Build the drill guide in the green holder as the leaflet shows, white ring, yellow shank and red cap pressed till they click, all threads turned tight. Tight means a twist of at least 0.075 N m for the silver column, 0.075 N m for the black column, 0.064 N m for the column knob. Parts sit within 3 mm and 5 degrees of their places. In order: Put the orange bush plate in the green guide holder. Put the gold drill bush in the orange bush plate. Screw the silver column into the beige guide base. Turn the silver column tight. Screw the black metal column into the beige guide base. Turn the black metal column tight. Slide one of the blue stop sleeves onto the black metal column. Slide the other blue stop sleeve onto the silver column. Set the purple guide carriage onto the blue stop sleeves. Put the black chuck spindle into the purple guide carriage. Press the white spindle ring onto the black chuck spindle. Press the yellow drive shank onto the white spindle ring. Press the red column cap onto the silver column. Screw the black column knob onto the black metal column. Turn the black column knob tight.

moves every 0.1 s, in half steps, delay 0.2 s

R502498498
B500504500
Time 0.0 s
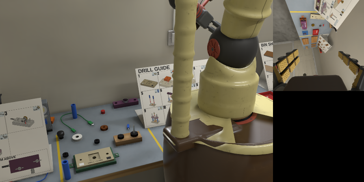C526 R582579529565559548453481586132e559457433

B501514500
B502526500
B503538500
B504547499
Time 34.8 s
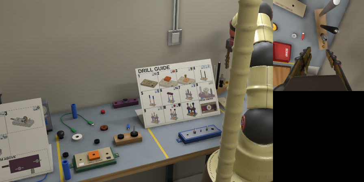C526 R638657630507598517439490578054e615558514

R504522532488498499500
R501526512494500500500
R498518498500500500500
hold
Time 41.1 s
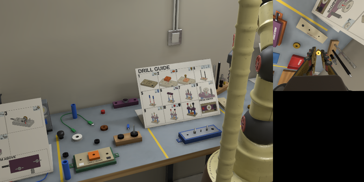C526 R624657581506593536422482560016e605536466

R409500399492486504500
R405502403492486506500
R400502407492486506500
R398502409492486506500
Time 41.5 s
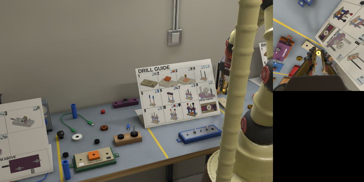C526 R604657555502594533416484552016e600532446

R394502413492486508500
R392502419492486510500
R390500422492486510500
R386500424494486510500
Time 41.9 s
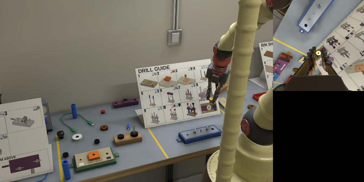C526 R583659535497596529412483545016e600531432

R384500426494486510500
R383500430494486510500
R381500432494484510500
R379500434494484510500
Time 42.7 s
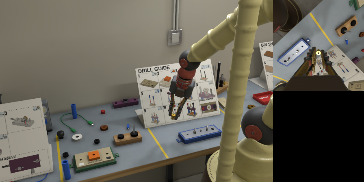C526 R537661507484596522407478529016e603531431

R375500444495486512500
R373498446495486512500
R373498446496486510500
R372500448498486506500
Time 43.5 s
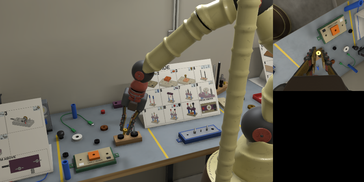C526 R481663482473595513405472510016e577534443

R398520463497492470500
R427536472499494476500
R461540484499496486500
R488532493
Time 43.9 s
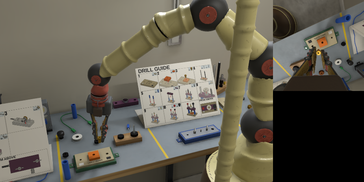C526 R458665473490599510401490504016e548543446

R502516498
hold
Re468482504
R500498500
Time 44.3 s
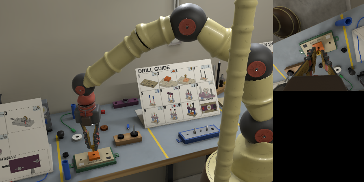C526 R450674470499600509400499502016e539549447

hold
hold
hold
R506496500
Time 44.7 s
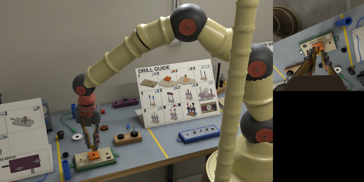C526 R450674471499600509400499502016e538549447

R506496500
hold
hold
Re470480507
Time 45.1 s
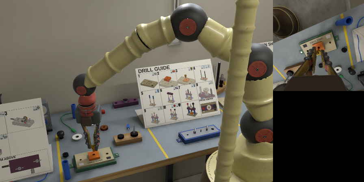C526 R450674471499600509400499502016e539549447

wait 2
R502504498
R500510494
R500514494
R500512496
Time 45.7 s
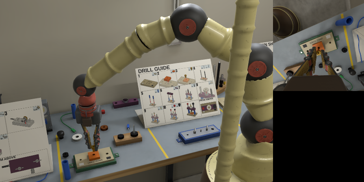C526 R450674471499600509400499502016e538549447

R502508498
R502502498
R502500498
hold
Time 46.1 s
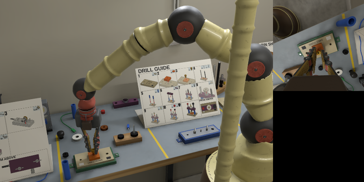C526 R450678470499600509400499502016e537550447

R504500498
hold
R504500500
hold
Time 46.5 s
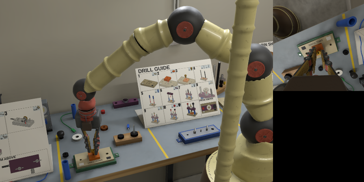C526 R450679470499600509400499502016e537551447

hold
hold
R502502498
R502508498
R502512498
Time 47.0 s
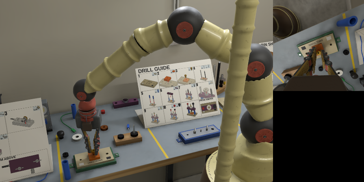C526 R450679470499600509400499502016e536551447

R502510500
R504504500
hold
hold
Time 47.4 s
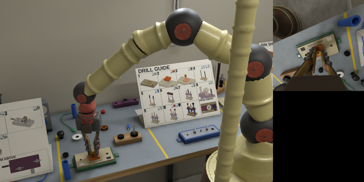C526 R450682470499600509400499502016e535552447

hold
R502500498500500500512
hold
hold
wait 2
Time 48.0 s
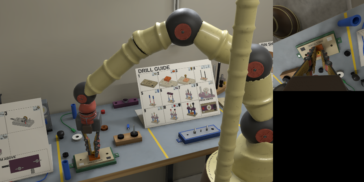C526 R450682470499600509400499502016e535552447

hold
hold
hold
hold
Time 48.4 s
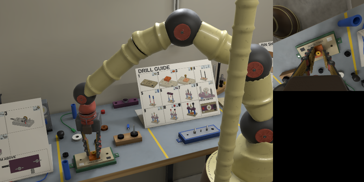C526 R450682470499600509400499502028e535552447

hold
R502482500500500500504
R504466500
R512444507500500504500
R525430517502502510500
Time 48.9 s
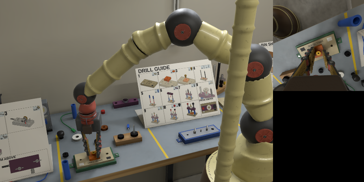C526 R450681470499600509400499502028e535552447

R546430540503506522500
R567442559503508530500
R579452570502508532500
R577456572503510528500
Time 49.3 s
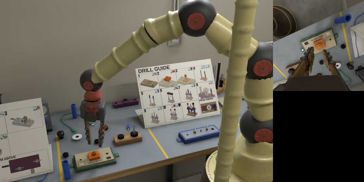C526 R454669475491599510401490504032e548543447

R577458570503510518500
R577458570504512510500
R579458570504512502500
R581458570504512498500
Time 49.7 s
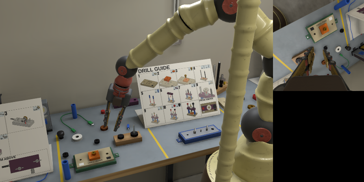C526 R471660490471595513405470510032e570535447

R581456572504512496500
R583458572504512496500
R581456572504512494500
R581456570502512494500
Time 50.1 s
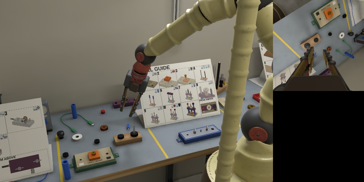C526 R487651505471594517407468517032e583531445

R581458570502512494500
R583458572504514494500
R583456572504514494500
R581456572504512494500
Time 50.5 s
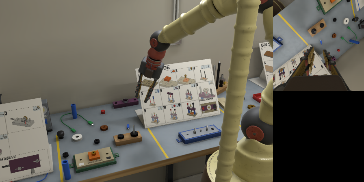C526 R504643521474594521408469525032e590529443

R581456572504512494500
R581458572504512494500
R581458572504512494500
R580456574502514494500
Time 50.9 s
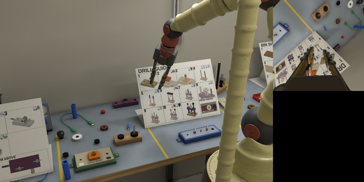C526 R521634536479594525410471532032e594528442

R582456574502514494500
R581456572504512494500
R581456572504512496500
R583460572502512496500
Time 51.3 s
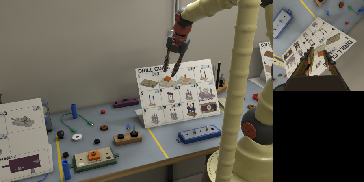C526 R538626552483594528412473540032e595527444

R584464574502514494500
R584470576504514494500
R584476576504512496500
R586480576504512496500
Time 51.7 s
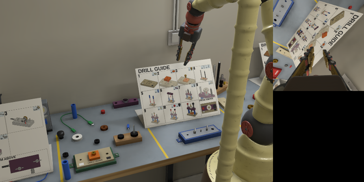C526 R555618567488594531415474547032e595527449

R586486576502514496500
R586490576500514496500
R586496576494512496500
R586500576488512497500
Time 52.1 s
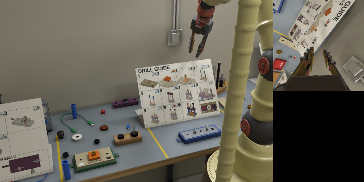C526 R571614581492594534419474552032e596528459

R584512574480512497500
R581524572474512497500
R573548564472510497500
R563568553472510497500
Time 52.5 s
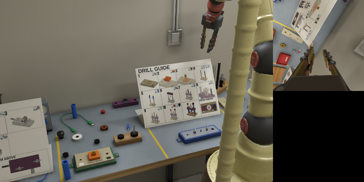C526 R589614598496596528424479561032e598533478

R550576541476508497500
R537570530482506497500
R517552513490502500500
R504532500
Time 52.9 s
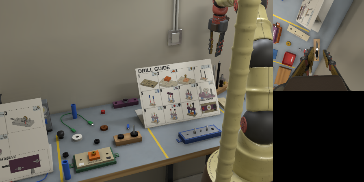C526 R606628612499600505429496570032e603547504

R498512494502500498500
R498502494
hold
hold
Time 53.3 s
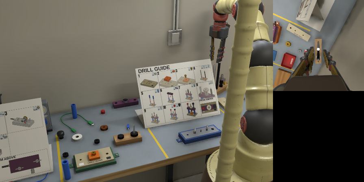C526 R608636614499600500429499571032e604552509

hold
hold
R496496494
R494496494
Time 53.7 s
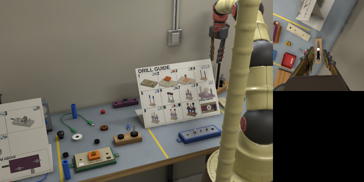C526 R608637615500600500429500571032e604553510

hold
hold
hold
R498506496
